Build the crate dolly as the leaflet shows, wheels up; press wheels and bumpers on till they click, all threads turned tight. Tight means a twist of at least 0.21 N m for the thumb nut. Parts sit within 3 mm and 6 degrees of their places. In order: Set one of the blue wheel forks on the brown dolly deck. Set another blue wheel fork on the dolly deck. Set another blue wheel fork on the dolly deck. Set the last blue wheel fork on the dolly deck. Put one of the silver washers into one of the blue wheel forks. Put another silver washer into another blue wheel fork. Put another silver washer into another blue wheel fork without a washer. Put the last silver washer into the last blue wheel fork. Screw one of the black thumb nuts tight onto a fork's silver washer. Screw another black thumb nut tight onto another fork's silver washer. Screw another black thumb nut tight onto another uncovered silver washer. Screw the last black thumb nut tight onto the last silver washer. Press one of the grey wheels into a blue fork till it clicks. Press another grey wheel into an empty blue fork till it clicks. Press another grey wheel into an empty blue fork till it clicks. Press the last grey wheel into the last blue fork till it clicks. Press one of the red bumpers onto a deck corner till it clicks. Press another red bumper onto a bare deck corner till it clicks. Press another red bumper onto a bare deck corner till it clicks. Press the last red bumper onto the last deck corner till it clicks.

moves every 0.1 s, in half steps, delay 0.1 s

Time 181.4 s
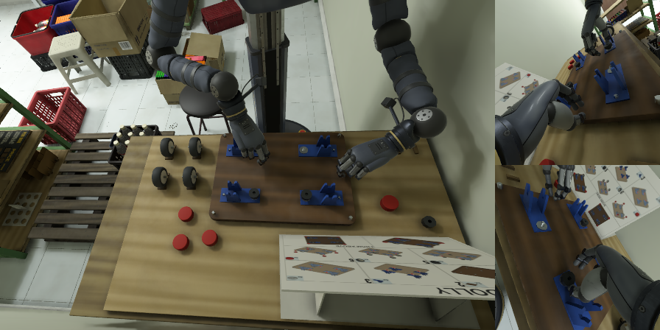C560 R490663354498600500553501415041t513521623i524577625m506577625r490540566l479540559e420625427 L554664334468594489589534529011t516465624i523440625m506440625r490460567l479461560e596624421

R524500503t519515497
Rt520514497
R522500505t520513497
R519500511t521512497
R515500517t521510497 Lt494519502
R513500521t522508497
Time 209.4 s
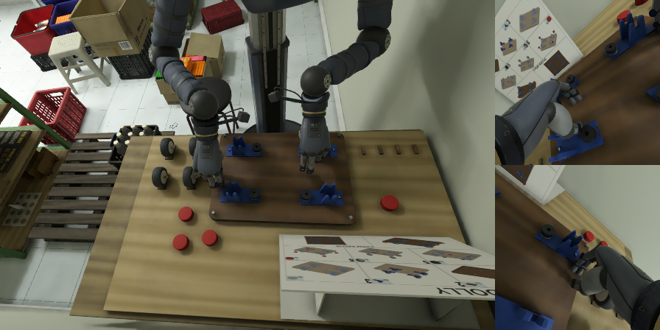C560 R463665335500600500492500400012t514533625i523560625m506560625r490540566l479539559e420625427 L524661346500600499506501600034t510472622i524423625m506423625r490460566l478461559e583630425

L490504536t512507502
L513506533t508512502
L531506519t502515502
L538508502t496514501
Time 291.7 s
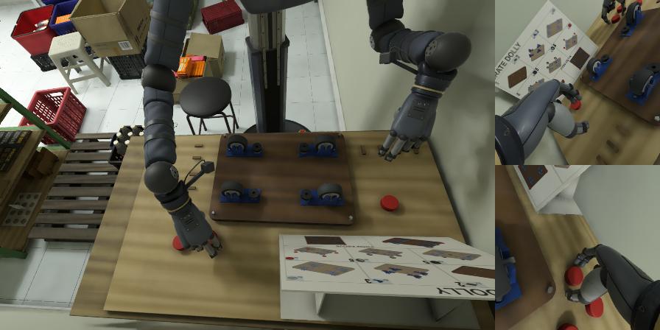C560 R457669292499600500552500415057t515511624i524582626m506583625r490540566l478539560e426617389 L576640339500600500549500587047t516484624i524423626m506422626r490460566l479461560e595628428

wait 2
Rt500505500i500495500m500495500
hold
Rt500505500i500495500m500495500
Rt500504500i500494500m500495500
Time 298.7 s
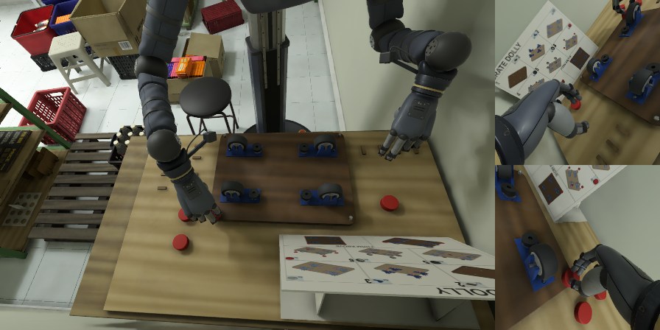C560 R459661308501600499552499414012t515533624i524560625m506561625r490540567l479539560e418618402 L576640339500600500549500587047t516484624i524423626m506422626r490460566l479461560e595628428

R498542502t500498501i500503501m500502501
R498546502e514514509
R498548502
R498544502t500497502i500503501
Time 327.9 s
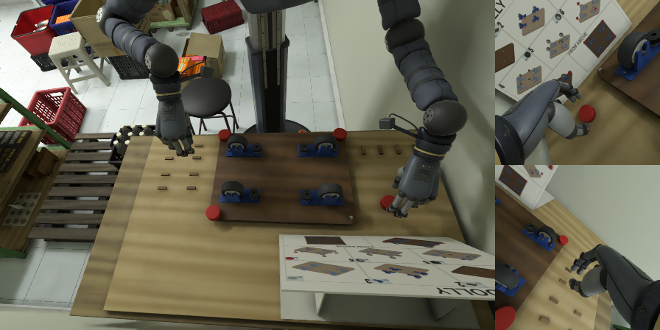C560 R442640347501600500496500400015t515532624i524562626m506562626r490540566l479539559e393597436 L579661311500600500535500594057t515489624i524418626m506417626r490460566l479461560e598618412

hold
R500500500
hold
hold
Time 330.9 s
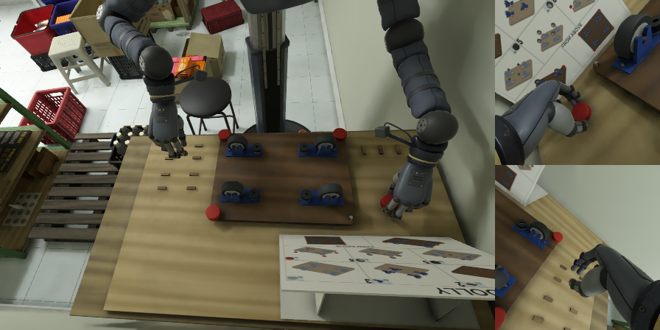C560 R441640347500600500494500400015t515532624i524562626m506562626r490540566l479539559e393598436 L579669311500600500535500594037t515482624i524430625m506429625r490460566l479461560e598619412

Lt501480496i499506498m500508497r500500497
Li499507498r500500497l501500497
Li499509498m499509497r500500497
Lr500500497l501499497
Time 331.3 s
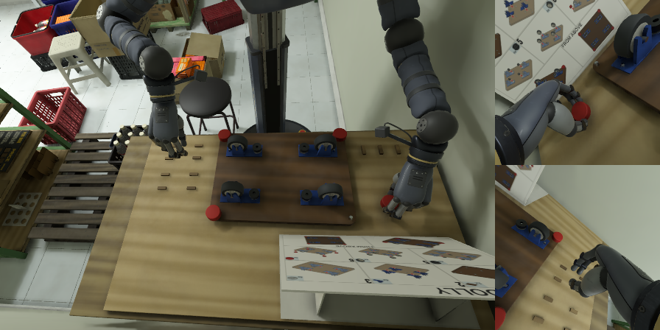C560 R441640347500600500494500400015t515532624i524562626m506562626r490540566l479539559e393598436 L579669311500600500535500594035t515479624i524430625m506430625r490460562l479461556e598619412

Lm500509498r500500497
Lt501482496r500500497l500500498
Lm500508498r500499497l500500498
L500496500
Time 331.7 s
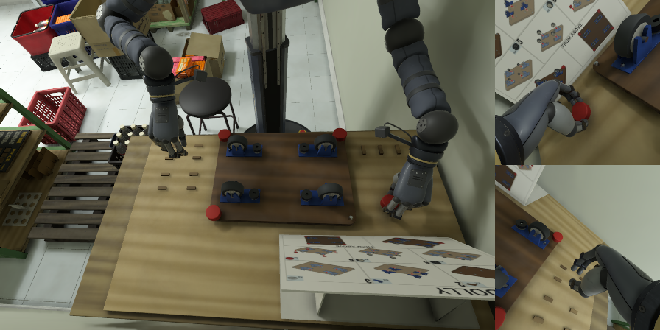C560 R441640347500600500494500400015t515532624i524562626m506562626r490540566l479539559e393598436 L579669311500600500535500594034t515480624i524430625m506430625r490459558l479460553e598619412

L496478498500502500500
L488458495500506500500r499499498l500499498
L465454487500516500500
L443464480500524500500
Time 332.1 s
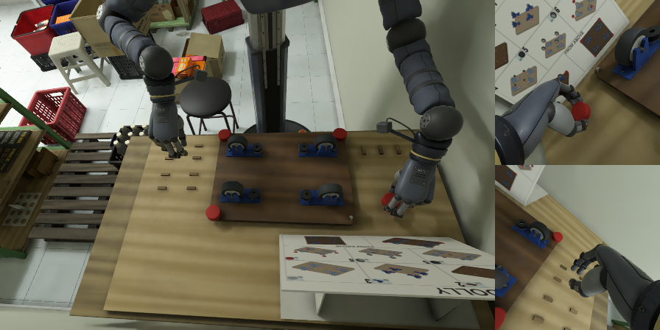C560 R441640347500600500494500400015t515532624i524562626m506562626r490540566l479539559e393598436 L574661309500600500543500590034t515480624i524430625m506430625r490458556l479459551e598617409

L433476477500528500500r500498499l500499499
L431486475502530500500
L433492475500532500500
L435498477500530500500
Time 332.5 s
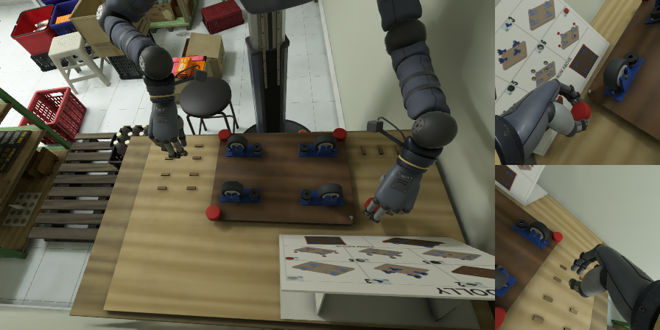C560 R441640347500600500494500400015t515532624i524562626m506562626r490540566l479539559e393598436 L559658304500600500563500578034t515480624i524430625m506430625r490457556l478458551e591611400

L441506481500526500500
L451510484500522500500
L472508491500512500500
hold
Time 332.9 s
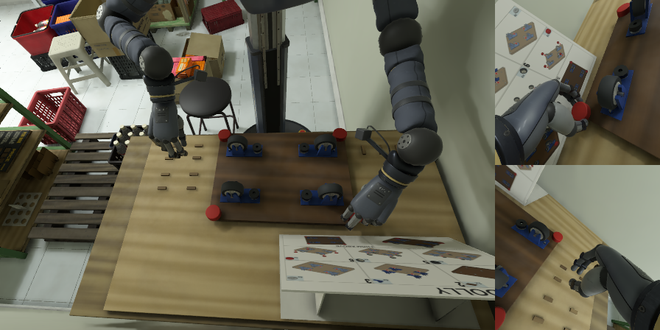C560 R441640347500600500494500400015t515532624i524562626m506562626r490540566l479539559e393598436 L550660301501600501572499569034t515479624i524430625m506430625r490457556l478458551e584606393

hold
hold
hold
hold
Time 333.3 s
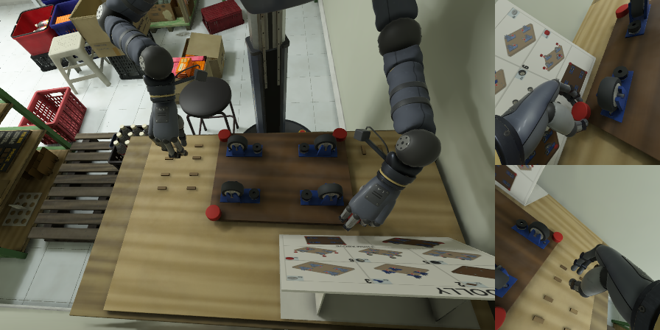C560 R441640347500600500494500400015t515532624i524562626m506562626r490540566l479539559e393598436 L550659301500600500572499569034t515479624i524430625m506430625r490457556l478458551e584606393

L502502500
L504504500
L502508500
L500508500
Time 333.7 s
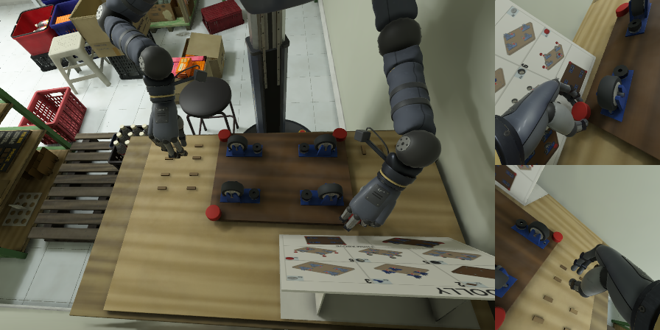C560 R441640347500600500494500400015t515532624i524562626m506562626r490540566l479539559e393598436 L551661301500600500572499569034t515479624i524430625m506430625r490457556l478458551e584606393

L500510500
L500512500
L500510500
L500510500
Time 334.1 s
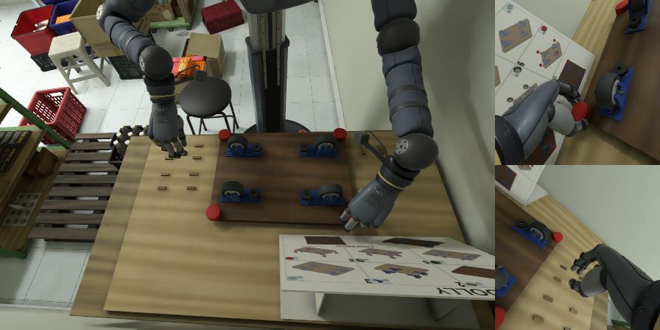C560 R441640347500600500494500400015t515532624i524562626m506562626r490540566l479539559e393598436 L551663301500600500572499569034t515480624i524431625m506430625r490457556l478458551e583606392

L500510500
L502508500
hold
hold
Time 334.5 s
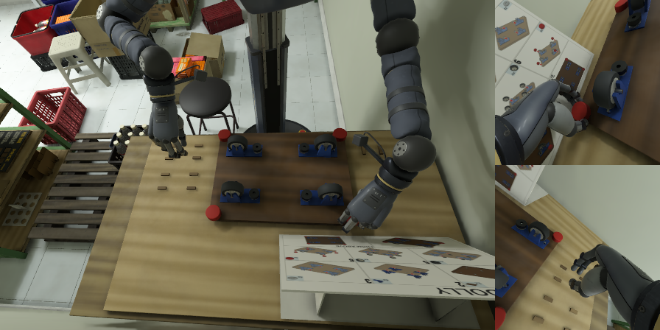C560 R441640347500600500494500400015t515532624i524562626m506562626r490540566l479539559e393598436 L551664301500600500572499569034t515479624i524430625m506430625r490457556l478458551e583606392

L500500500t501487498i499506499m500506499
L500498500t500495500i500502500m500502500
Lt500501500i500499500m500499500
L502494500t500502500i500498500m500498500
L502482500t500503500i500497500m500497500
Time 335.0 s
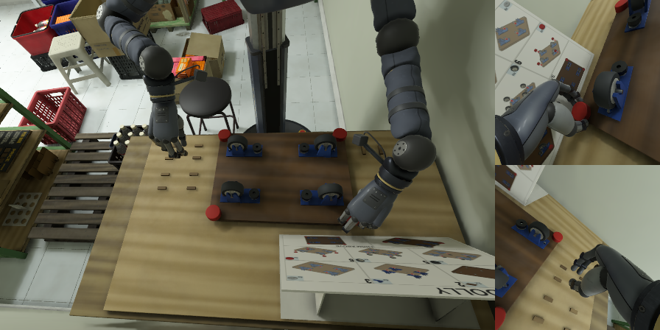C560 R441640347500600500494500400015t515532624i524562626m506562626r490540566l479539559e393598436 L551664301500600500572499569038t515481625i524429626m506429626r490457556l478458551e583606393

L502472500498500502500t500504500i500496500m500496500
L502478500t500504500i500494500m500494500r500502504l500501504
Lt500502500l500501503
Lr500502507l501502505
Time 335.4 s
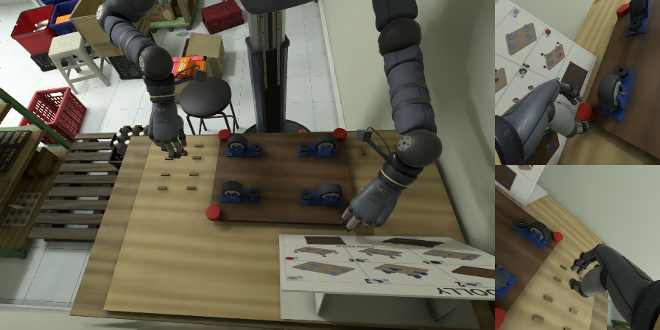C560 R441640347500600500494500400015t515532624i524562626m506562626r490540566l479539559e393598436 L551659301500600499572501569048t515485625i524423626m506422626r490458559l478459553e584606393

Lm500499499r500501504l500500503
Lt500494500i500505500m500506499r500501506l501501505
Lt500487500i500513500m500513500
Lt500488500i500513500m500512500
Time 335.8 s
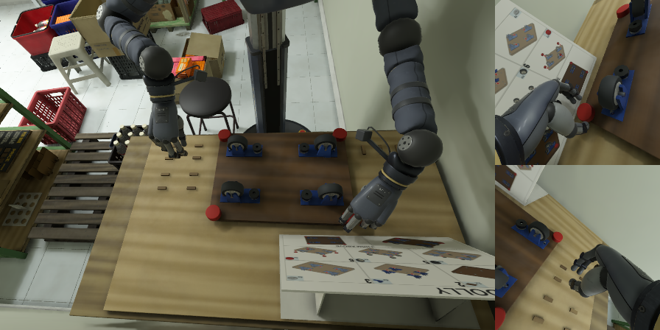C560 R441640347500600500494500400015t515532624i524562626m506562626r490540566l479539559e393598436 L551660301500600499572501569043t515482625i524425626m506425625r490460565l479461558e584606393

Lt500488500i499506500m500510500
Lt500496500i499505500
Lt500496500i500504500m500503500
Lt501490497i499508498m500505498r500500499l500500499
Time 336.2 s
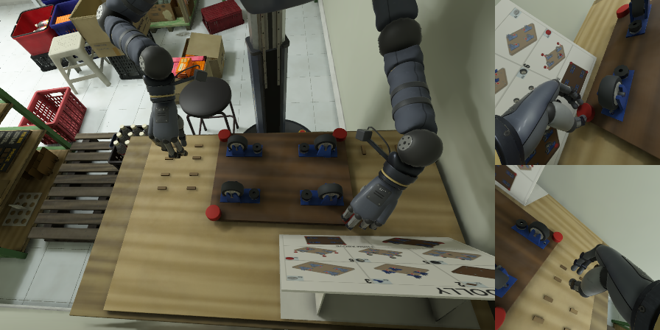C560 R441640347500600500494500400015t515532624i524562626m506562626r490540566l479539559e393598436 L551660301500600499572501569018t515470625i524437626m506437625r490460566l479461559e584606393

Lt500498500i500501500m500501500r499500500l500500501
L500502502i500499500r499500500l500500501
L500512500r500500501
L502522500r501500500
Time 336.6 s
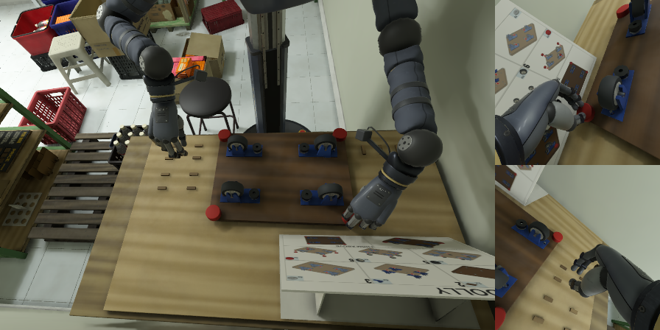C560 R441640347500600500494500400015t515532624i524562626m506562626r490540566l479539559e393598436 L551660301499600499572501569014t515468625i523439625m506439625r490460566l478461560e584606393

L500526502
L502534502
L502542502m500499500
L502548502
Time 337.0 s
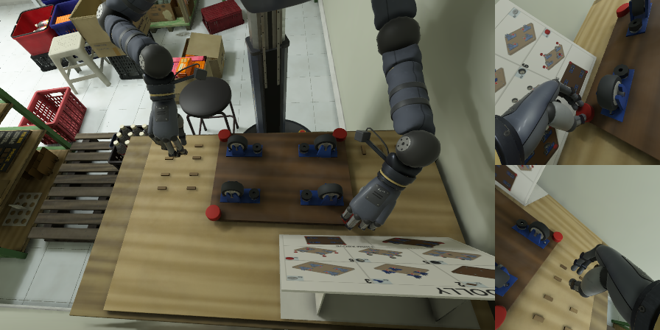C560 R441640348500600499494499400015t515532624i524562626m506562626r490540566l479539559e393598436 L551661300499600498572502569015t515469624i523439625m506439625r490460566l479461560e583605392

L504550502
R502504490 L504546504
L504528504t499498500
L504510504
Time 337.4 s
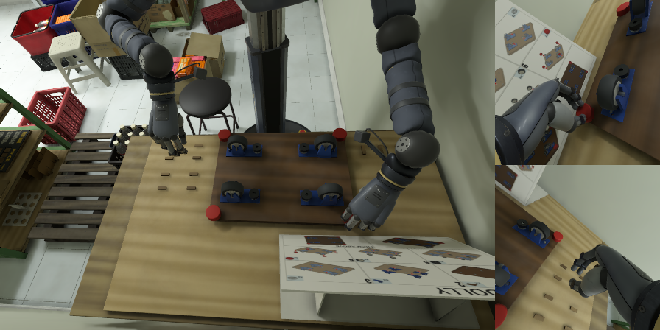C560 R441640348500600499494499400015t515532624i524562626m506562626r490540566l479539559e393598436 L551661300500600499572501569016t515469624i523438625m506438625r490460566l479461560e583605392

L504500502
L502492502
L500490502
hold
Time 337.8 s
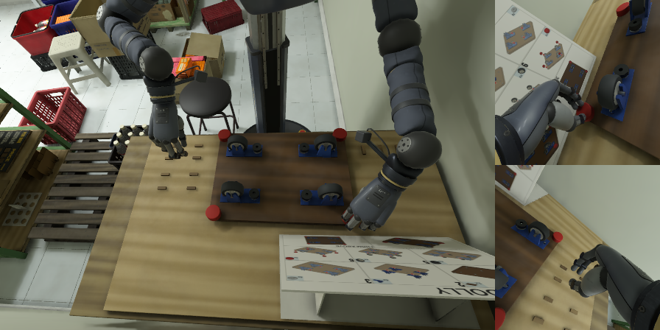C560 R441640347500600500494500400015t515532624i524562626m506562626r490540566l479539559e393598436 L551659301500600500572500569015t514467624i523438625m506438625r490460566l479461560e584606393

Lt501501500
hold
hold
hold
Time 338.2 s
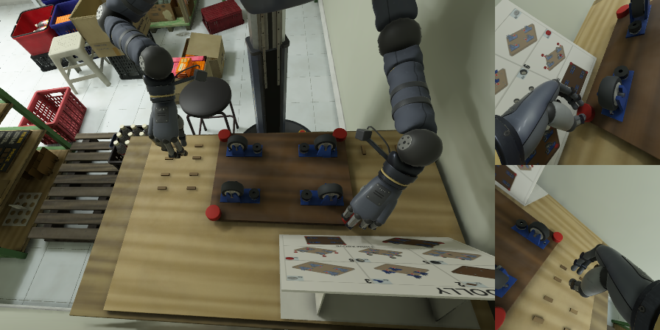C560 R441640347500600500494500400015t515532624i524562626m506562626r490540566l479539559e393598436 L551659301500600500572501569015t515468624i523438625m506438625r490460566l479461560e584606393

Rt500491500i500508499m500508499 L504470502t500509500i500491500m500491500
Rt500483500i500517499m500517499 L510440504500496500500t500517500i500483500m500483500
Rt500479500i500521500m500520500 L524422509500486500500t500520500i500480500m500480500
Ri500514500 L541420518502476500500m500486500
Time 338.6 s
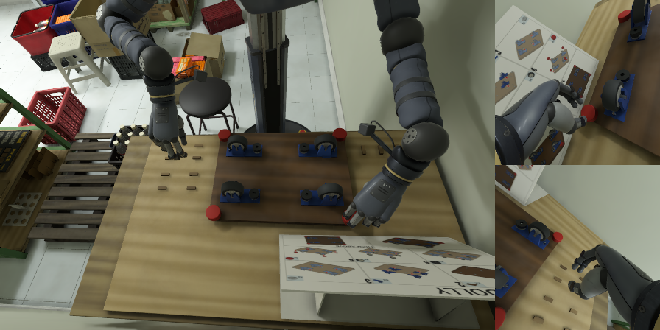C560 R441640347500600500494500400039t515520624i524574625m506574625r490540566l479539559e393598436 L552651301500600499570501571039t515480625i524426625m506426625r490460566l479461560e589607395

L553432524502468500500e555508526
L561450525500466500500t500503500i500498500e565504529
L563470527500464500500e556506534
L561482527500464500500
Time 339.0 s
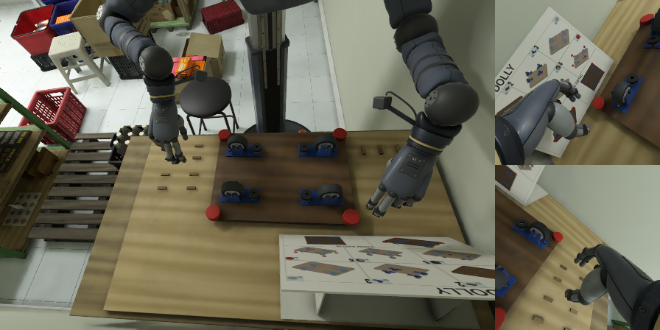C560 R441640347500600500494500400060t515509624i524584625m506584625r490540566l479539559e393598436 L566637307500600499548501588060t515491624i524416625m506416625r490460566l479461560e601608401

L557496526500466500500
L551506522502470500500
L531506513502482500500
L510502504500494500500
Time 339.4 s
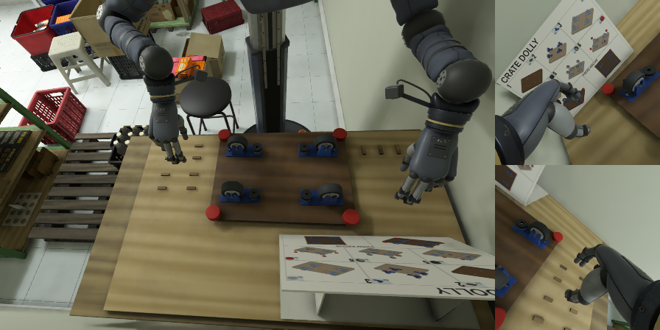C560 R441640347500600500494500400060t515509624i524584625m506584625r490540566l479539559e393598436 L577637312500600500528500596060t515491624i524416625m506416625r490460566l479461560e606611408

hold
hold
hold
hold
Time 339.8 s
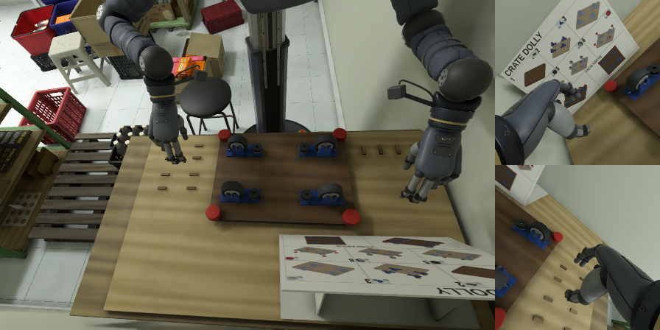C560 R441640347500600500494500400060t515509624i524584625m506584625r490540566l479539559e393598436 L577637312500600499528501596060t515491624i524416625m506416625r490460566l479461560e606612408

hold
hold
hold
hold
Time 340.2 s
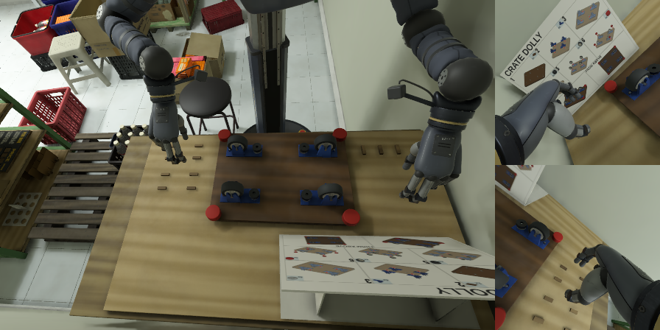C560 R441640347500600500494500400060t515509624i524584625m506584625r490540566l479539559e393598436 L577637312500600500528500596060t515491624i524416625m506416625r490460566l479461560e606611408

hold
hold
hold
hold
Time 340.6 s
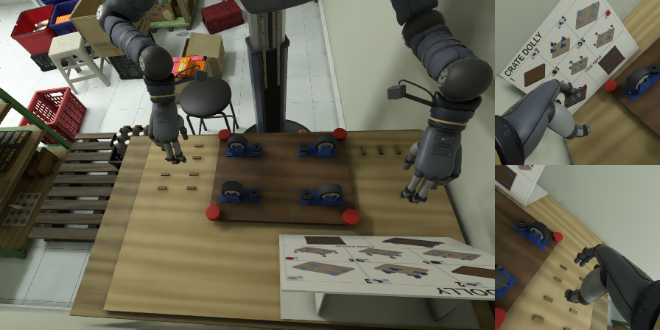C560 R441640347500600500494500400060t515509624i524584625m506584625r490540566l479539559e393598436 L577637312500600500528500596060t515491624i524416625m506416625r490460566l479461560e606611408

done
